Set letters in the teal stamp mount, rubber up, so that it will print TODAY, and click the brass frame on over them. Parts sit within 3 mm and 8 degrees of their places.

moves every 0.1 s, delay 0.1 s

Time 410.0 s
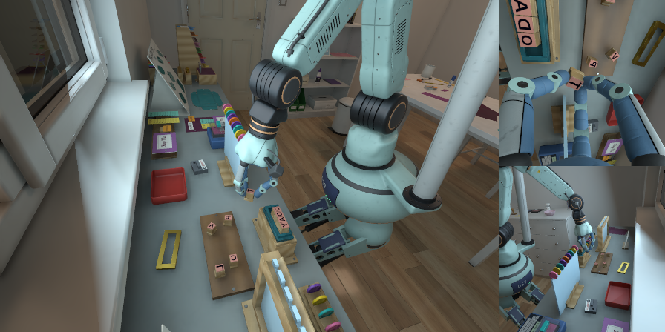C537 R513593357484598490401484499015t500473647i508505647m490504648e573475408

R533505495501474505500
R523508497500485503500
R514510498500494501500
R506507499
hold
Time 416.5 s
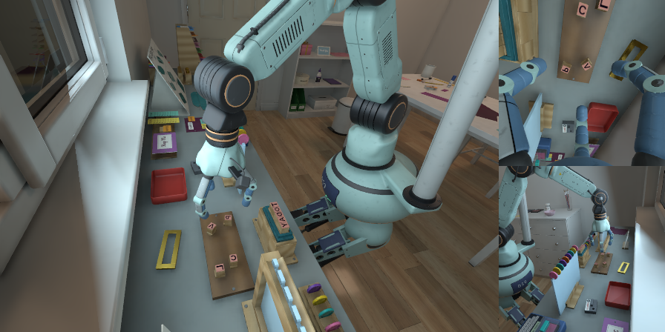C537 R489592346498600499400498507082t500445647i541523647m461522646e551491392

R462519496500514500500t500508500i492495491m505497494
R465523496500514500500t500511494i496498494m504498494
R469528496500514500500t500512491i497499496
R474530497500512500500t500511490i499500499m501500499
R482529498500509500500t500510498i489494494m510494495
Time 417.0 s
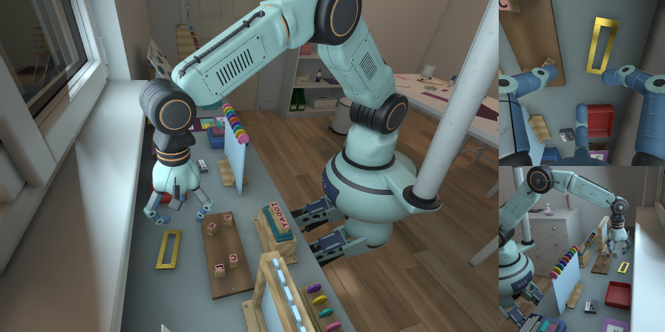C537 R470605344500600500406500534056t500462640i530517637m470517636e537509386

R488528499500507501500t500498502i499500498m500500499
R493524499500504501500t500499499
R496521499t500499495
R497515500i503501501
R499510500t500501498
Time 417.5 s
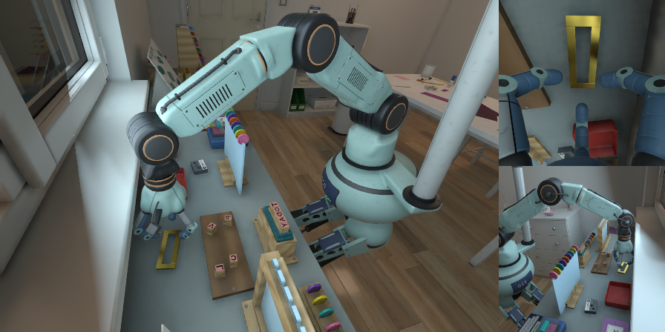C537 R465617343500600501409500542051t500465637i528517634m471517635e532517384

R500505500500501500500
hold
hold
R500500500
R500501500
R500507501
